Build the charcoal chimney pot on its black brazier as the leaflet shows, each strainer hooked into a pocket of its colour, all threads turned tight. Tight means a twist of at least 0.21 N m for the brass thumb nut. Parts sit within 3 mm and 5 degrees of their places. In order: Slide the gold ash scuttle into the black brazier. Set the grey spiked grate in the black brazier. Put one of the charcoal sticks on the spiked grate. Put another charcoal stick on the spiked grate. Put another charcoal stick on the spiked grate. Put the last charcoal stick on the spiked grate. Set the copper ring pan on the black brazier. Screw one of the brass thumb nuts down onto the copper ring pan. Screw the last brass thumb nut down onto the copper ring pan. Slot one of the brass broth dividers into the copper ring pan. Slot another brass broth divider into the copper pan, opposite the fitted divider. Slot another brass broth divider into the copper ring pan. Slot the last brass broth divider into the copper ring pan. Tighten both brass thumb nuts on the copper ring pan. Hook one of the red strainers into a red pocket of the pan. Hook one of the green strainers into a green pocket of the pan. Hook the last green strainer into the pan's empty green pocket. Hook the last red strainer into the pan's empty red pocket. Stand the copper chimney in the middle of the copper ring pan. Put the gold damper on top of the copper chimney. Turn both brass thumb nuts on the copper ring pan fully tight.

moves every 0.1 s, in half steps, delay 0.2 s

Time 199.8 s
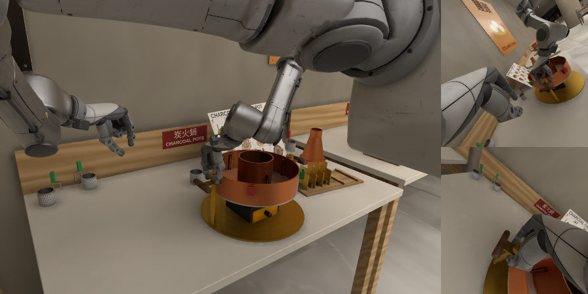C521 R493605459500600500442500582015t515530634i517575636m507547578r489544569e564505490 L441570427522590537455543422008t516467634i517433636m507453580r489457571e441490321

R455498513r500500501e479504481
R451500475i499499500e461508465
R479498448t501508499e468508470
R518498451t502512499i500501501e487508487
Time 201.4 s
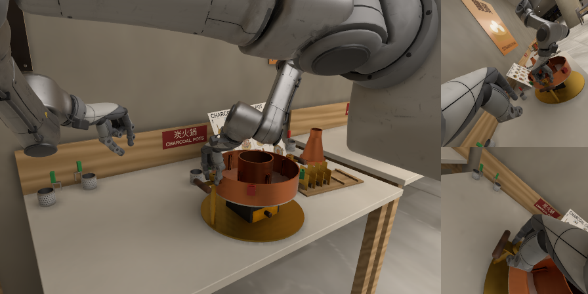C521 R494605459500600500442500582016t515531634i517578636m507547579r489544571e564505490 L440569427522590537455543422008t516467634i517433636m507453580r489457571e441490321

R480498532i500496499
R492498514i499499500
Ri500501500
Rt501506499
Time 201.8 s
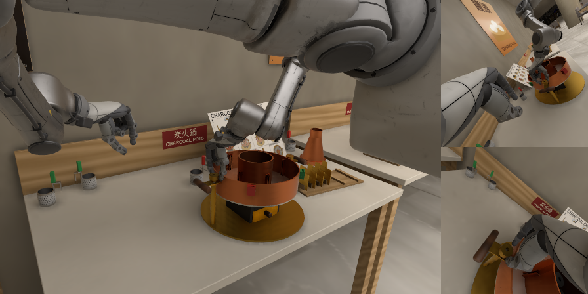C521 R496605468500600499443500582017t515526635i517571635m507547579r489544571e568504494 L442569428521591537455542422008t516467634i517433636m507453580r489457571e441490321

R497498500t501507499
R474500485t502508499
R460500466t502510499m500500501
R481498447t502514498e468510470
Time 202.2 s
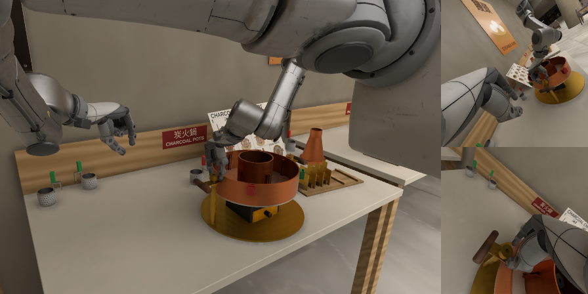C521 R495605469500600500443500582019t514524635i517572635m507547579r489544571e568504494 L441569427521591537455542422008t516467634i517433636m507453580r489457571e441490321

R518498451t503517497e485502486
R551498484e513494513
R554498525t500498500
R526500551t499494502i499492499
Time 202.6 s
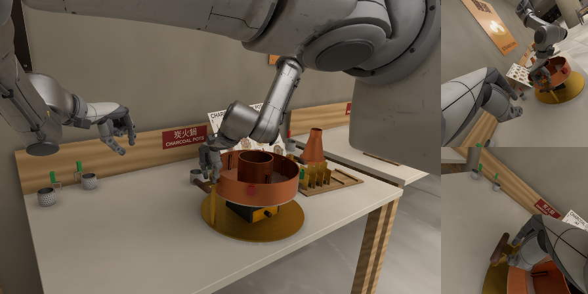C521 R491605461500600500443500582012t515531634i517572635m507547580r489544571e563505489 L441569427521591537455543422008t516467634i517433636m507453580r489457571e441489321

R488500549i499489498
R456498514e479504481
R451498475i500499500r500500501e461508465
R478498447t501507498i500501500e468508470
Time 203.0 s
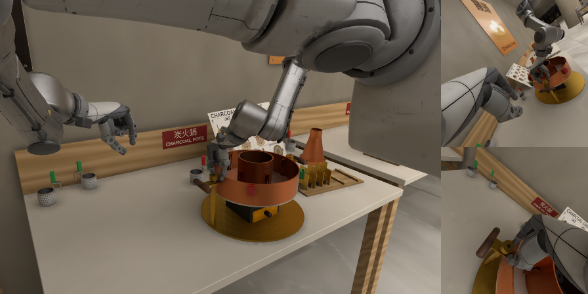C521 R496605468500600500443500582014t515530635i516572635m507547580r489544571e568505494 L442569428521591537455542422008t516467634i517433636m507453580r489457571e441489321

R518500451t502512498e487508487
R551498487i500501500e515500514
R556496526t500501500e532492530
R529500551t500499500i499493499e527492524
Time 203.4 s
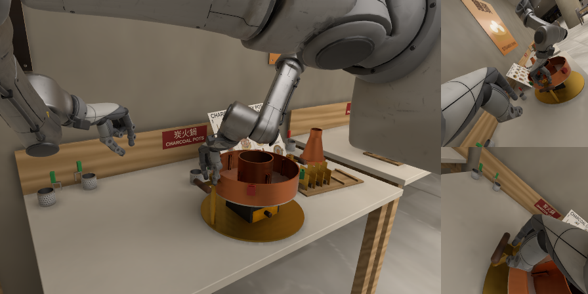C521 R492605460501600500443500582014t515529634i516571635m507547580r489544571e563505489 L441570427522590537455543422008t516467634i517433636m507453580r489457571e441489322

R487498546i500489498e508498506
R453498514i500496499e479506481
R450500476i500499500e462510468
R479498448i499501501e467506471
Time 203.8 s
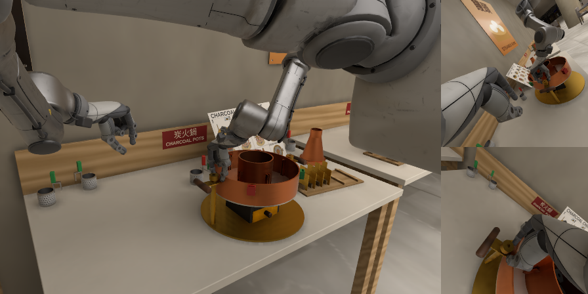C521 R497605466500600500443500582014t515530634i516573635m507547580r489544572e568504493 L442569428521591537455542422008t516467634i517433636m507453580r489457571e441489321

R520498452t502512499i500501501
R549496485
R556498526t500501500
R528502552t500499500i499493498e526490522
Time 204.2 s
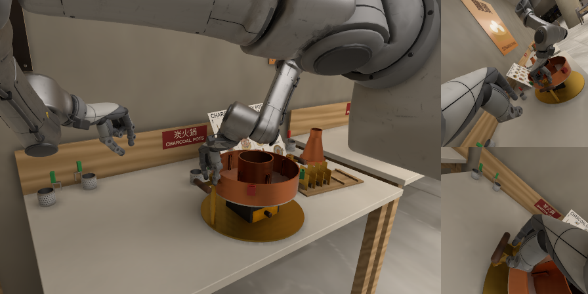C521 R492605460500600500443500582014t515529634i516572636m507547580r489544572e563505489 L440569427521590537455543422008t516467634i517433636m507453580r489457571e441490321

R486500547i500489498
R453498512t500499500i500496499
R451498475i500499500
R481498450t501508499i499501500
